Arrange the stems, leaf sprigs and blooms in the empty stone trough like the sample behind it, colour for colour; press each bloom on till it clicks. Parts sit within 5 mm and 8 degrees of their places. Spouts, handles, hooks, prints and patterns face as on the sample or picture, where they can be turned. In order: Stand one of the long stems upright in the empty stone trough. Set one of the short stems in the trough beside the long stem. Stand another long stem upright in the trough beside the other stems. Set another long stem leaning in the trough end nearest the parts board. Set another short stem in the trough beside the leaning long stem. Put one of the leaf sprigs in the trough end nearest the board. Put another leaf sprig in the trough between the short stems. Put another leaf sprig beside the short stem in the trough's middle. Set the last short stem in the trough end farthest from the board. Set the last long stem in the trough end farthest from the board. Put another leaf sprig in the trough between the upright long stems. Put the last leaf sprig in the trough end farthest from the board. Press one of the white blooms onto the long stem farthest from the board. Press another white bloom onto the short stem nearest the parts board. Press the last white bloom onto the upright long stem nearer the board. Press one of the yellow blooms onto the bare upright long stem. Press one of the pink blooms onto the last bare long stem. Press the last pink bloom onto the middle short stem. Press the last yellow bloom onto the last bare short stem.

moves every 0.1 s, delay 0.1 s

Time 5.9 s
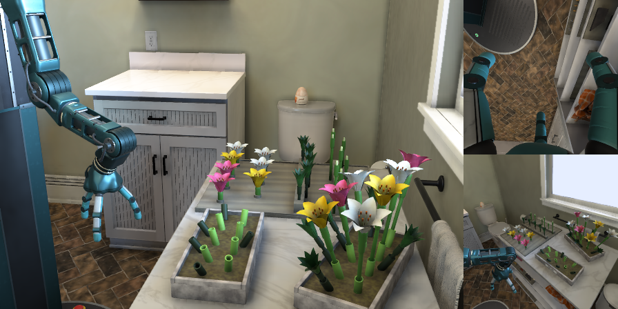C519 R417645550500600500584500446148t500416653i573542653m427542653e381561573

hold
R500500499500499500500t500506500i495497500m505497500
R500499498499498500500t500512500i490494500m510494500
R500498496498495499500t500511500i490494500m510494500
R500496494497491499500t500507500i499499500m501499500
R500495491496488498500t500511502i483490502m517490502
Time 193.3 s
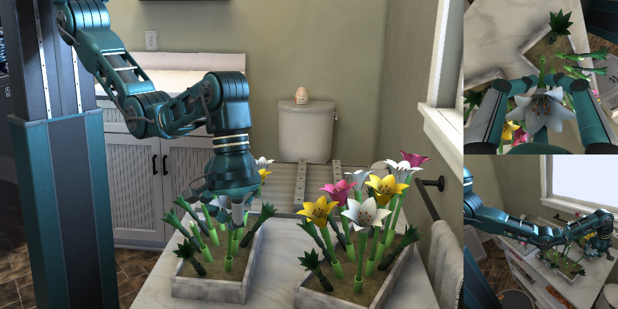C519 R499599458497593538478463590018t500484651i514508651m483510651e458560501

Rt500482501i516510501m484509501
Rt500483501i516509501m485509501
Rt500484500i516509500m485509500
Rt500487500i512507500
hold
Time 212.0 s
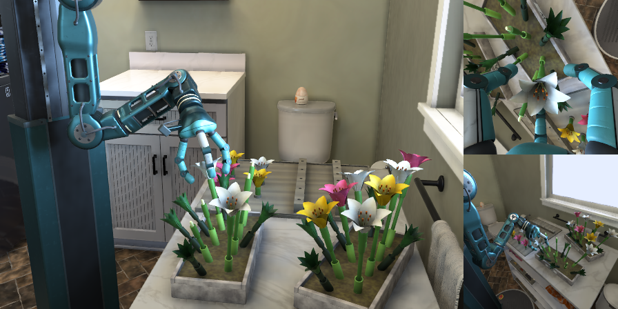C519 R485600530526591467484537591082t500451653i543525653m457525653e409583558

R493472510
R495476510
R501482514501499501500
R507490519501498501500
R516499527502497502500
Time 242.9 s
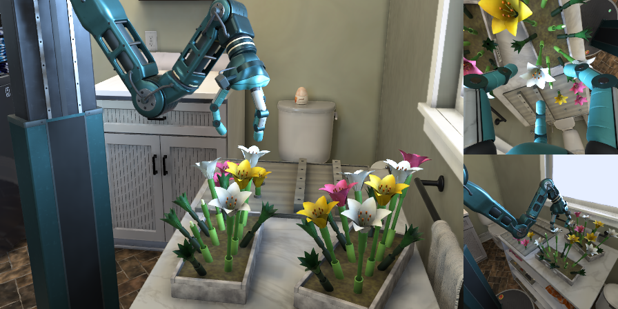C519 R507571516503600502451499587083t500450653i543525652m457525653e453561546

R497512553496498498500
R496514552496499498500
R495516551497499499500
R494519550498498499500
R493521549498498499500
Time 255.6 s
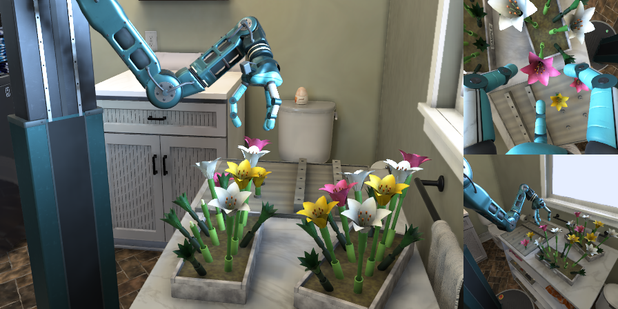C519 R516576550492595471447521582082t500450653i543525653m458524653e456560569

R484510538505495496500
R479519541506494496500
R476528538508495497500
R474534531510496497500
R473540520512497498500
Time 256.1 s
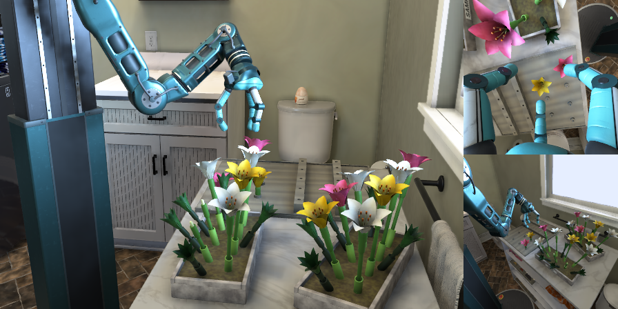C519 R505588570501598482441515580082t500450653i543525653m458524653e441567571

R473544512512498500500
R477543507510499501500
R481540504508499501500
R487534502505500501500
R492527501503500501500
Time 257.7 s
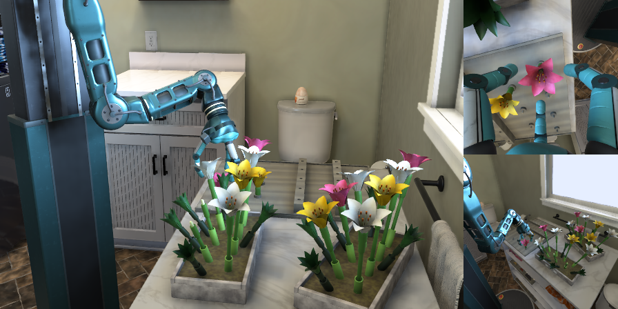C519 R491622574500600500439500580082t500450653i543525653m458524653e421572563

R500528500t500503500i498499500m502499500
R500526500t500509500i493496500m507496500
R500522500t500512500i490494500m510494500
R500514500t500512500i490494500m511494500
R500508500t500513500i489494500m511494500
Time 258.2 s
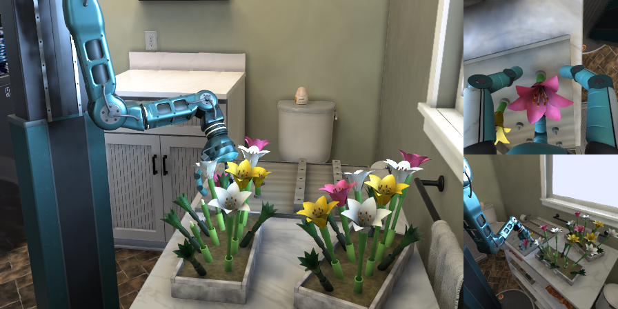C519 R491634574500600500439500580060t500462653i534520653m467519653e420572562

R500504500t500513500i489494500m511493500
Rt500513500i489494500m512493500
Rt500513500i489494500m512493500
Rt500506499i495497499m506497499
Rt500506499i495497499m506496499
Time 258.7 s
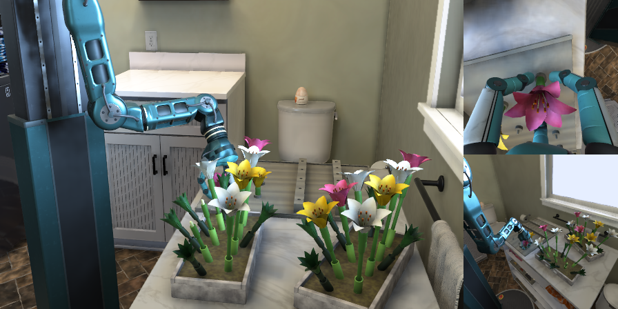C519 R491635575500600500440500580024t500482653i519511653m483510653e420572562

Rt500505500i495497500m506497500
Ri496498500m505497500
Rt500505500i496498500m505497500
Rt500501500i496498500m501499499
Ri496498500
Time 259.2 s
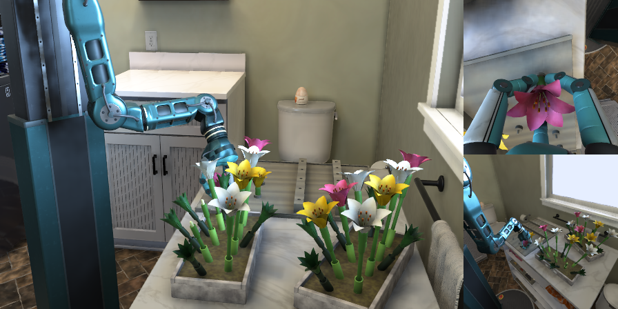C519 R491635574500600500439500580013t500487653i514508652m487507653e420572562

R500500500i496497500
Rt500516492i483490489m520488488
Rt500528483i470483476m533481474
Rt500529480i468481471m535479469
Rt500528481i469482472m535480470
Ri469482474
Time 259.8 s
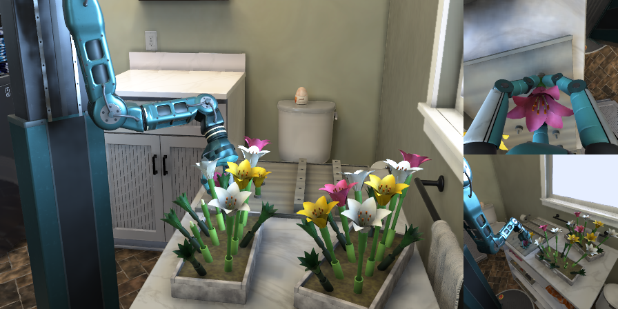C519 R492635574500600500440500580006t500490651i510506651m489506652e420572562

Ri470483474
Ri470483475
R500499501t500527481i469482472m536479468
R500495501t500530478i465480467m539477462
R500488501t500533474i462479461m541476456
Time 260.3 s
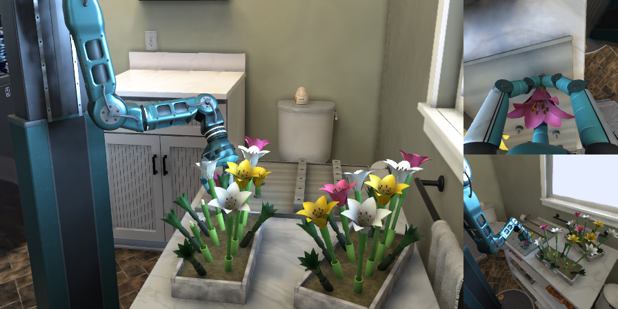C519 R492634574500600500440500580005t500491651i509505650m489506652e420572562

R499478500i463479462m541476457
R499468497t500528480i467482470m537478465
R497460489500502499500t500525483i470484475m534479470
R495455481500504498500t500527481i468483472m536478467
R493454474500506497500t500530478i465480467m540476461
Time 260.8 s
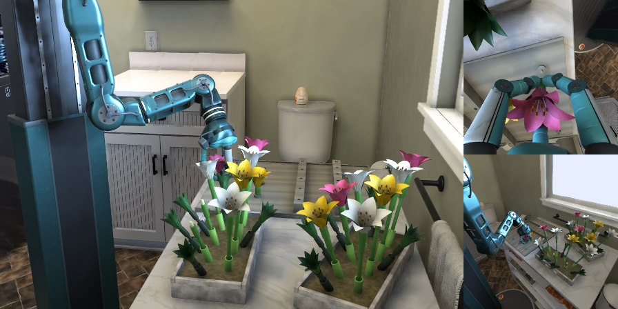C519 R490616570502600500442501581007t500490651i510506651m489507652e419573561

R493455470500506496500t499534474i462479461m542475455
R493458466499507496500t499535472i460478458m544474452
R494460464499507496500t499535472i460478458m543474453
R494463462500507496500t499535472i460478458
R494465459500507496500
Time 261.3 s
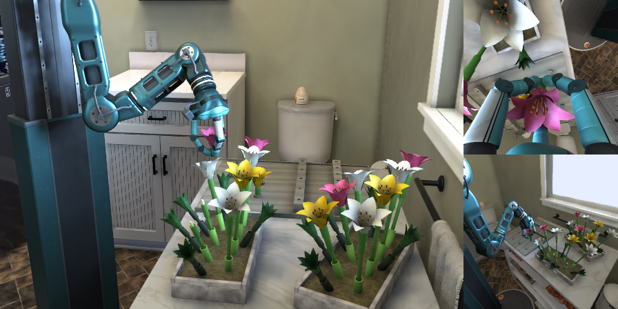C519 R487594552510599500453505588006t500490651i510506651m489507652e418573559

R494470456499508495500
R493475453499508495500
R491483450500508494500t499535472i460478458m543474453
R490491448500508494500t499535472i460478458m543474453
R489502448500509494500t499535472i460478458m543474453
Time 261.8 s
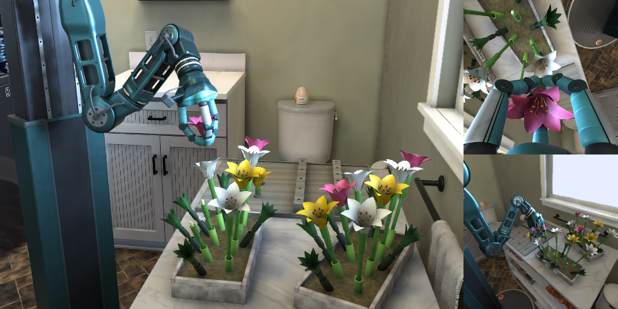C519 R483582526520598499467508594007t500490651i510506651m489507652e419572556

R489511450499508494500t499535472i460479458m543474453
R489519457499507495500t499535472i460479458m543474453
R491523465499506495500t499535472i460479458m543474453
R495524474499504496500t499535472i460479458m543474453
R498523483500503498500t499535472i460479458m543474453
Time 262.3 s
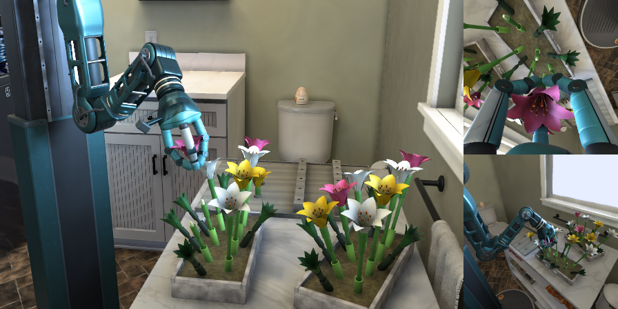C519 R479592505529596496479511597007t500490651i510506651m489506652e413573558

R501517491500502499500t499535472i460479458m543474453
R502511496t499533475i461480462m541475457
R501506499t499528480i466483470m537477465
Rt499525483i469485474m534479470
R500500501t499526483i468485474m534479470
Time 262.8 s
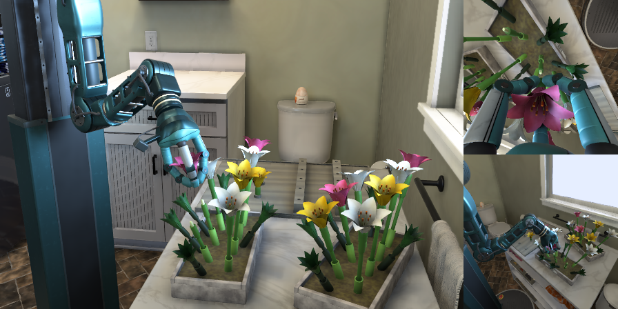C519 R479597502530595495480511597007t500490651i510506651m489506652e412573558

Rt499526483i468485474m535479469
Rt499526483i468485474m535478469
Rt499526483i468485474m535478469
R501502500t499526483i468485474m535478469
R502505500499500499500t499526483i468485475m535478469
R504510500498500499500t499526483i468485475m535478469
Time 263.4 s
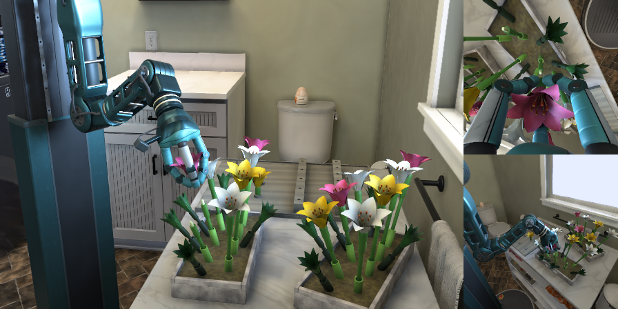C519 R480598502530595495480512597007t500489651i510506651m489506652e411573559

R505514499498500499500t499526483i468485475m535478469
R506515499t499526483i468485474m535478469
R504512499t499526483i468485474m535478469
R503509500t499526483i468485474m535478468
R502507500t499526483i468485474m535478468
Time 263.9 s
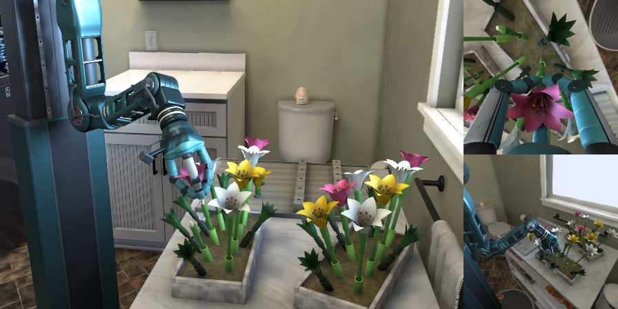C519 R482604502531595493480513597007t500489651i510506651m489506652e410573560

R502507500t499526483i468485474m535478468
R501506500t499526483i468485474m535478468
R501505500t499526483i468485474m535478468
Rt499526483i468485474m535478468
Rt499526483i468485474m535478468
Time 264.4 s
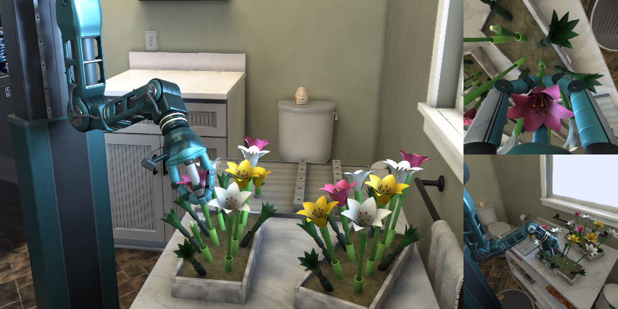C519 R483607502531595493480514597007t500489651i510506651m489506652e410573560

Rt499529479i465483469m538476462
Rt499526483i468485475m535478468
R501502500t499526483i468485475m535478468
R501504500t498526483i468485475m535478468
R502507500t498529480i465483469m538476462
R503511500t498532476i462481464m541475456
R504514500t498535472i459479458m543474451
R505516500t500536471i460477457m543475454
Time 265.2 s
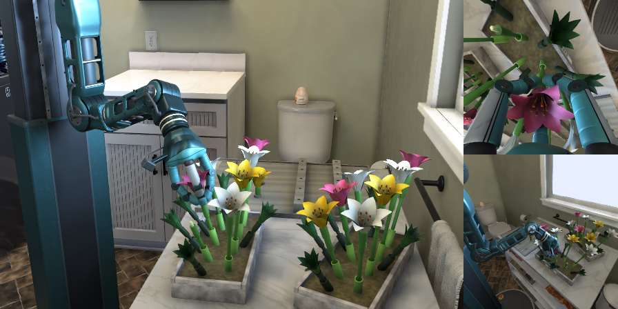C519 R483607502532595492481515597007t500490651i510506651m489506651e410573560

R505517499
R504518500t500535472
R504518500
hold
hold
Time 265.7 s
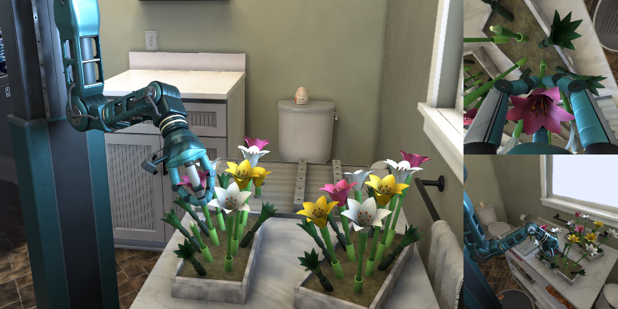C519 R483608501532594492481515597006t500490650i510506650m489507651e410573560

R503512501
R502507501t500528481i468481472m536479469
R501503500t500510494i487493492m514492492
R500500501t500499500i499500500m501500500
R500499501i501500500m499500500
Rt500499499
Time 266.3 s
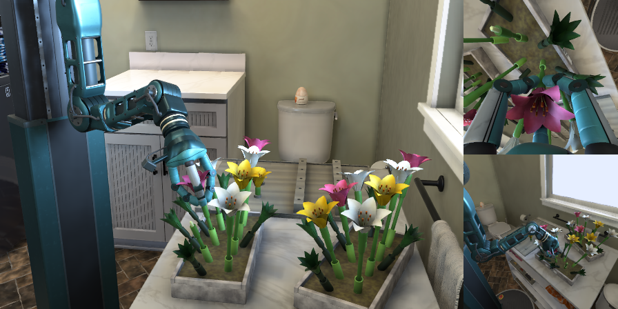C519 R483607502531595493480514597010t500488651i512507651m487507652e410573560

R500500500t500499499i501500499m499500499
R500500500t500495500i504502500m496502500
Rt500486501i512507501m489506500
R500499500t500482501i517510501m485509500
Rt500481501i517510501m484509500
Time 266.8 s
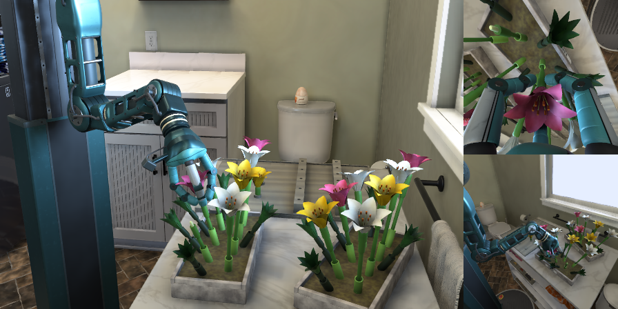C519 R483607502531595493480513597029t500477652i519511651m480512652e410573560

Rt500482501i516509501m485509501
Rt500483500i516509500m485509500
Ri511506500m489506500
Rt500494500
hold
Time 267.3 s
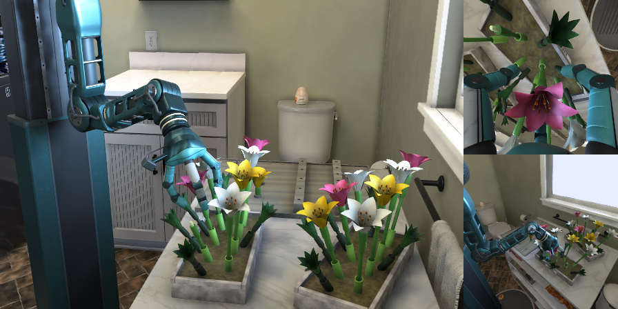C519 R483607502531595493480513597080t500452652i542524652m459524652e410573560

R499496500
R497490501
R494481501
R492473501
R491468501
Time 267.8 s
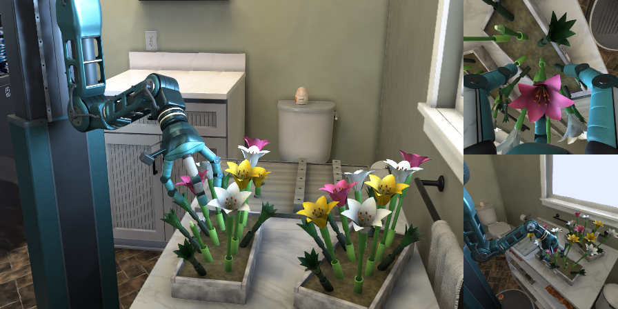C519 R481601502531595493481513597083t500450653i543525652m457525652e410573559

R491466502
R492470503
R495476504500499500500
R501482512499497501500
R507487523499495503500
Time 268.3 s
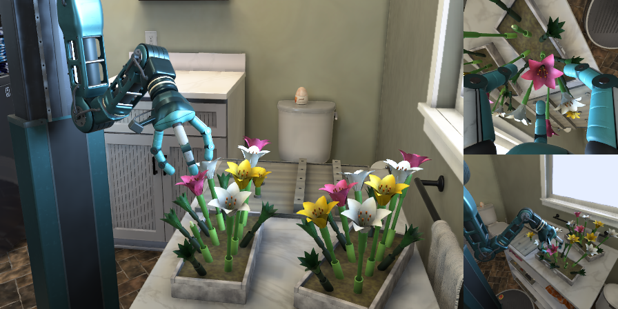C519 R477586504531595493480514597083t500450653i543525652m457525652e414573557

R512493536499493504500
R516497545498492505500
R515501551498490506500
R514504553498490505500
R511506554498490505500
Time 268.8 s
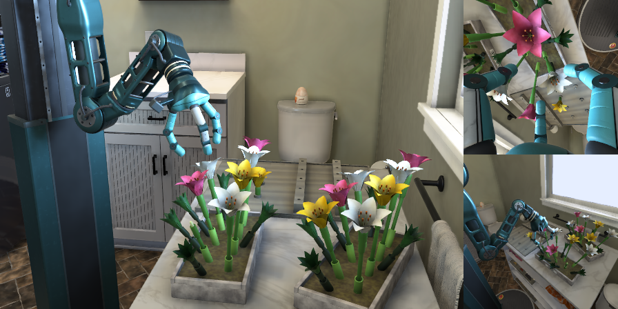C519 R484583526524597493464515592083t500450653i543525652m457525652e415573558

R509507554498489505500
R509508554499488505500
R510510553500488506500
R513513551500487506500
R517517550501486506500
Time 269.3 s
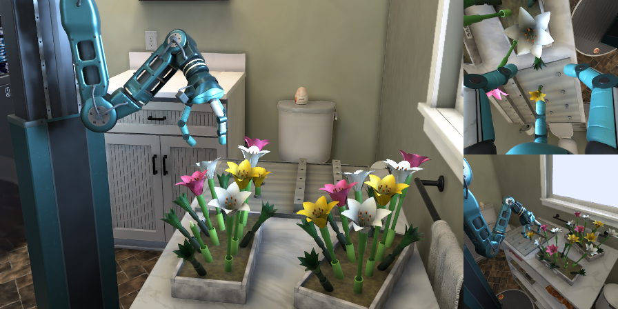C519 R489588555516599493445514582083t500450653i543525652m457525652e419572561

R523520545501486506500
R529523539502486506500
R535527532502486505500
R539528526502487505500
R538528520502488504500
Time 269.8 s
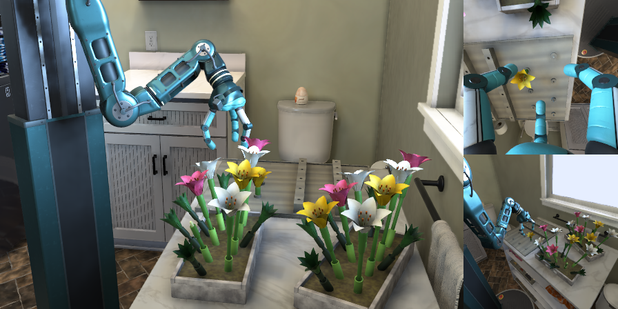C519 R503600576506600497425506566083t500450653i543525652m457525652e432570567

R535527514502490503500
R527524508502493502500
R520520505502496502500
R512516502
R506511500501499499500
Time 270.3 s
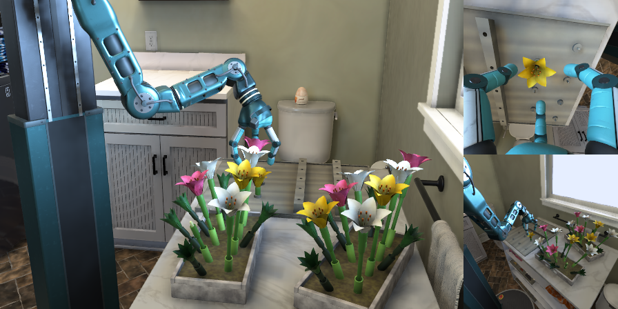C519 R517613583499600500416500555083t500450653i543525652m457525652e442566570

hold
hold
R500500500500500500500
hold
R500500500
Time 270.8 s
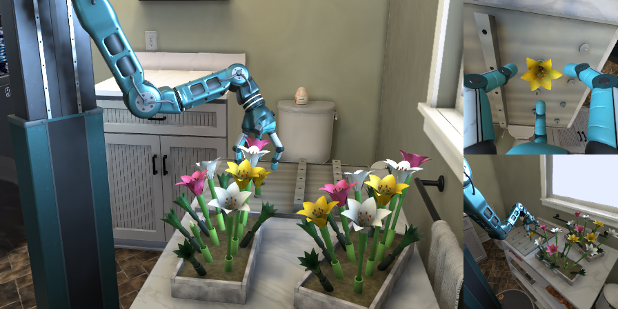C519 R518615583500600500416500554083t500450653i543525652m457525652e442566570

hold
R499504500
R500508500
R500516500
R501522500
R500527500
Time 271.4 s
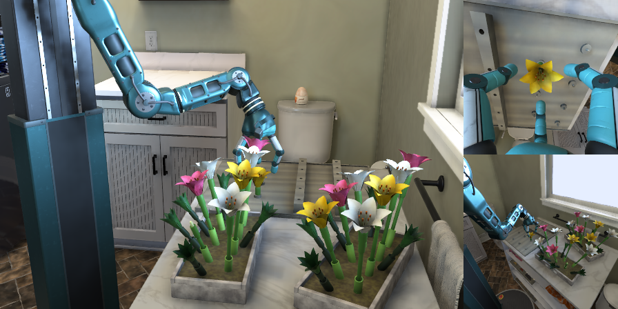C519 R518620583500600500416500554083t500450653i543525652m457525652e442567570

R500528500t500502500i498499500m502499500
R500526500t500508500i493496500m507496500
R500522500t500512500i490494500m510494500
R500515500t500512500i490494500m510494500
R500509500t500512500i490494500m510494500
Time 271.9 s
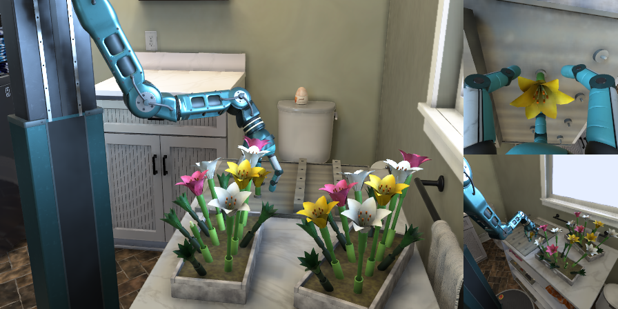C519 R518633583500600500416500554065t500460653i536521652m465520652e442566570

R500504500t500512500i490494500m510494500
Rt500512500i490494500m510494500
Rt500513500i490494500m510494500
Rt500506500i496498500m504497500
Rt500506500i496497500m505497500
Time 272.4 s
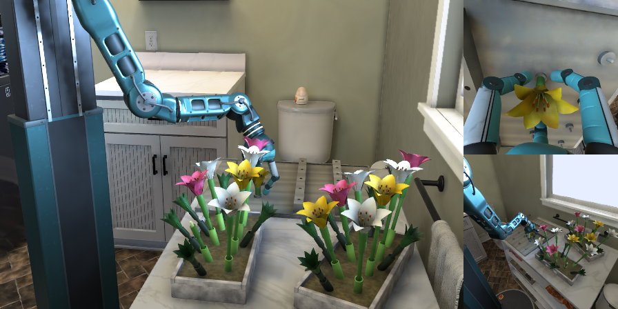C519 R518635583500600500416500554029t500479653i521512653m479512653e442566570

Rt500506500i496497500m504497500
Rm505497500
Rt500506500i495497500m505497500
Rt500506500i495497500m505497500
Rt500501500i495497500m505497500
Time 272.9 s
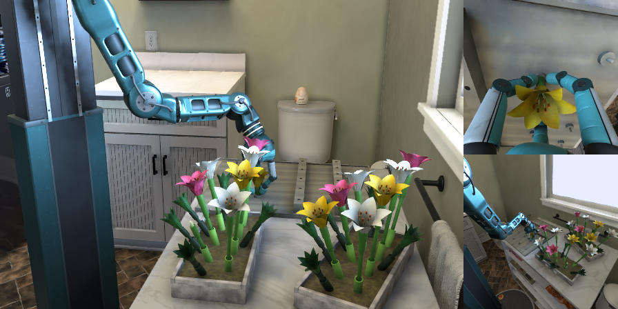C519 R518635583500600500416500554015t500487653i515509653m486508653e442566570

Rt500500499i495497500m501500500
Rt500508496i493496496m508496496
Rt500524487i475486482m526485481
Rt500532479i467481470m536479469
Rt500532478i466480469m536479467
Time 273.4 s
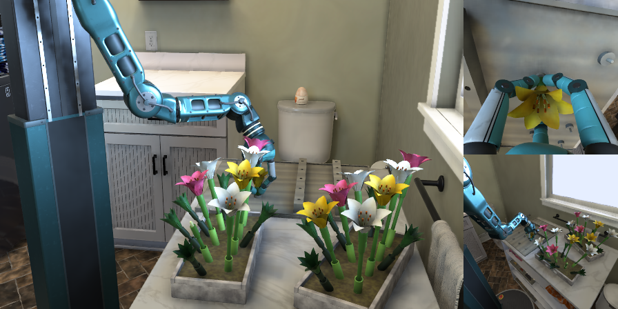C519 R518635583500600500416500554008t500490652i511506651m488507652e442566570

R499500501t500534475i463479465m539477462
Rt500536471i461478460m542476456
Rt500537470i460477458m543475454
hold
Rm542475454
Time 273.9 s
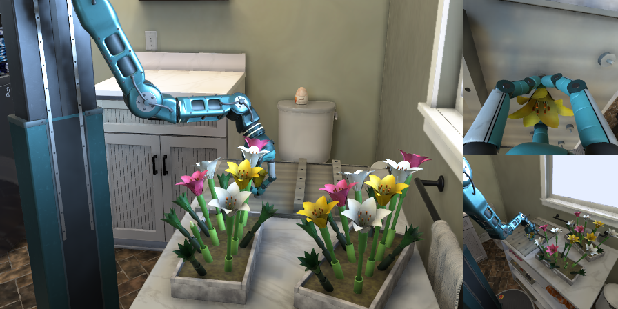C519 R518635582500600500416500554005t500491651i509505650m489506652e442566570

R500497502
R500492502
R499486501
R498479501
R492474497500502500500t500533475i464479465m539477461
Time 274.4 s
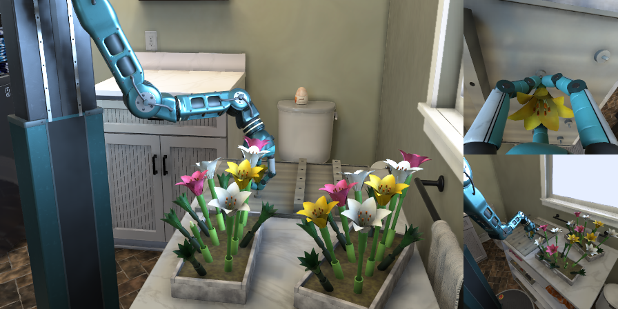C519 R518630583500600500416500554006t500491652i510506651m488507652e441567569

R483472492501504499500t500528481i469482474m535479470
R473471486502507498500t500529479i468482472m535479468
R465470480503509497500t500533476i465480467m539476462
R462469476504510496500t499536472i462478461m542475455
R463468472504510497500t499537470i460478458m543474452
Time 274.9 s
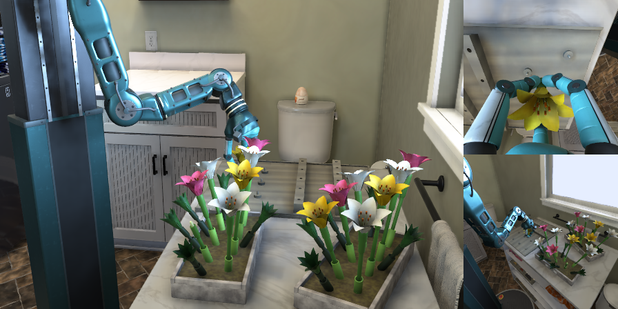C519 R504614575506600504424502565007t500491652i510506651m488507652e426572563

R465468469503511497500m543474453
R469468467503511497500t499537470m543474453
R473469463503510498500
R478469460502509498500
R482470457502509498500
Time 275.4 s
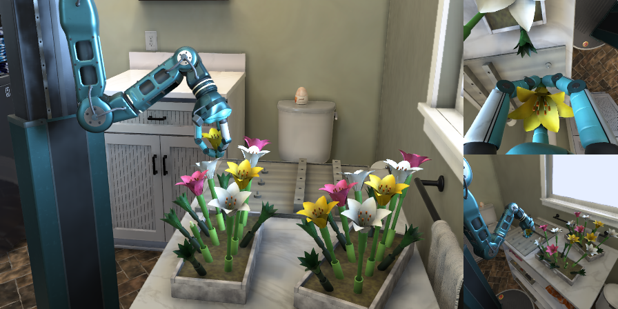C519 R488597556513599509437501578007t500491652i510506651m488507652e413573559

R487471454502508498500
R492474451502507498500
R496477449502507498500
R498481447502506498500
R500485446503506498500t499536472i461479462m542474456
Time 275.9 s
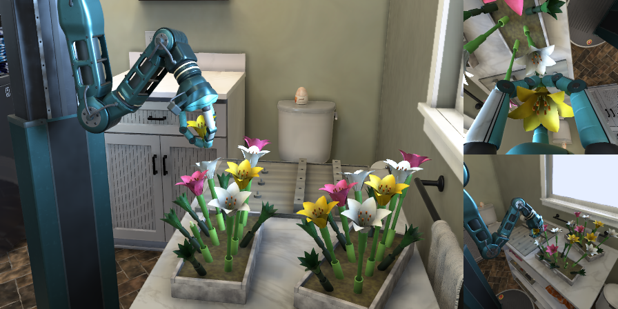C519 R484583530519598512448499585007t500491652i510506651m488507652e420572555

R500490445503506498500t499531477i466482470m538476464
R498494444502505498500t499528481i470484475m534478470
R496500444502505498500t499528481i470484475m534478470
R494505445503506498500t499530479i467483472m536477466
R491510447504506497500t499533476i464481467m539475461
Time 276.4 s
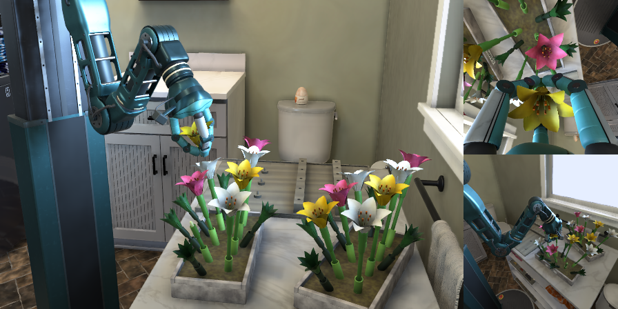C519 R483581501523596516456495590007t500490652i510506651m488507652e428570542

R488515449504506497500t499536471i461479461m542474454
R485519452503507497500t499537470i460478459m543473452
R484522459503507497500t499537470i460478459m543473453
R486524469503505498500t499537470i460478459m543473453
R490523479502504498500t499537470i460479459m543473452
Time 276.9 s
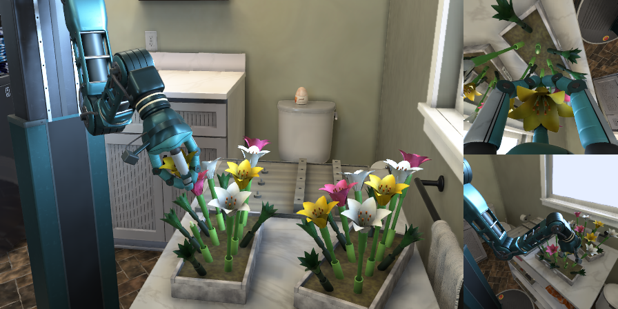C519 R476592477530593521466490594007t500491652i510506651m488507652e425568533

R495520488500503499500t499537470i460479459m543473452
R498515495500502500500t499536472i461479462m542474455
R500508499t499533476i464481468m539475461
R501503501t499528481i469485476m534478469
Rt499528481i470485476m534478470
